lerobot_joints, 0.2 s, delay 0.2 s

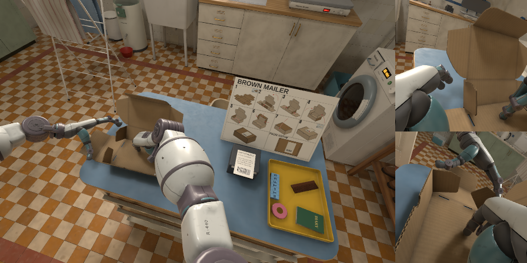R joints 72 21 -81 57 98 -49 -53, 787 -3 21, 0 0 -100, 25 97 0, 65, tips 21 0 153, 22 116 154, 8 54 93. L joints 56 42 -68 67 123 -28 -7, 787 190 38, -7 -75 -65, -100 9 0, 119, tips 21 43 132, 30 -159 131, 6 -159 133. Torso joints 559. Base. Camera 443 -297 730, 60 14 -79, 28 -96 5
{"right_j1.pos": 71.5, "right_j2.pos": 20.9, "right_j3.pos": -80.5, "right_j4.pos": 57.3, "right_j5.pos": 98.4, "right_j6.pos": -49.3, "right_j7.pos": -53.0, "right_grip.pos": 55, "right_thumb_x.pos": 21.2, "right_thumb_y.pos": -0.5, "right_thumb_z.pos": 153.3, "right_index_x.pos": 21.5, "right_index_y.pos": 116.4, "right_index_z.pos": 154.3, "right_middle_x.pos": 8.4, "right_middle_y.pos": 54.0, "right_middle_z.pos": 93.3, "left_j1.pos": 56.3, "left_j2.pos": 42.3, "left_j3.pos": -67.7, "left_j4.pos": 66.8, "left_j5.pos": 122.6, "left_j6.pos": -27.9, "left_j7.pos": -7.4, "left_grip.pos": 100, "left_thumb_x.pos": 21.0, "left_thumb_y.pos": 42.6, "left_thumb_z.pos": 131.8, "left_index_x.pos": 30.0, "left_index_y.pos": -158.8, "left_index_z.pos": 131.5, "left_middle_x.pos": 5.7, "left_middle_y.pos": -158.9, "left_middle_z.pos": 132.8, "t1.pos": 558.9, "forward.pos": 0.0, "left.pos": 0.0, "turn_left.pos": 0.0}

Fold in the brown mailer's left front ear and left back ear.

{"right_j1.pos": 70.9, "right_j2.pos": 20.8, "right_j3.pos": -80.5, "right_j4.pos": 56.5, "right_j5.pos": 98.5, "right_j6.pos": -49.0, "right_j7.pos": -54.0, "right_grip.pos": 56, "right_thumb_x.pos": 25.1, "right_thumb_y.pos": -3.3, "right_thumb_z.pos": 152.5, "right_index_x.pos": 23.2, "right_index_y.pos": 112.2, "right_index_z.pos": 155.1, "right_middle_x.pos": 8.4, "right_middle_y.pos": 54.0, "right_middle_z.pos": 93.4, "left_j1.pos": 56.6, "left_j2.pos": 40.0, "left_j3.pos": -65.7, "left_j4.pos": 63.1, "left_j5.pos": 123.8, "left_j6.pos": -32.0, "left_j7.pos": -11.5, "left_grip.pos": 100, "left_thumb_x.pos": 21.1, "left_thumb_y.pos": 44.6, "left_thumb_z.pos": 129.6, "left_index_x.pos": 30.2, "left_index_y.pos": -159.9, "left_index_z.pos": 130.5, "left_middle_x.pos": 5.8, "left_middle_y.pos": -160.7, "left_middle_z.pos": 131.1, "t1.pos": 557.3, "forward.pos": 0.3, "left.pos": 0.0, "turn_left.pos": 0.0}
